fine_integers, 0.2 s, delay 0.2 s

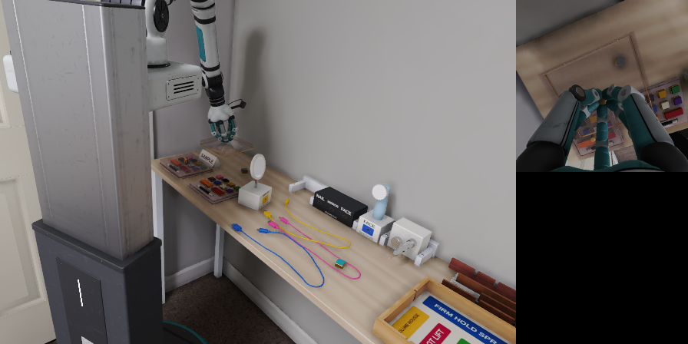R 623 84 137, 21 -20 -96, -97 10 -23, 8, tips 0 -12 146, 12 -4 145, 8 10 145, -7 10 145, -11 -3 146. Base. Camera -567 -613 625, 83 38 -42, 45 -89 9
62300,8389,13698,-20418,23094,-4513,850,0,-1192,14571,1191,-383,14531,766,988,14528,-708,1008,14536,-1118,-329,14553,0,0,0

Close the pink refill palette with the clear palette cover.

54826,5154,12030,-20445,23141,-4483,946,0,782,13281,-1309,518,12631,-834,-1112,12628,892,-1392,12436,1473,454,12572,5,12,0
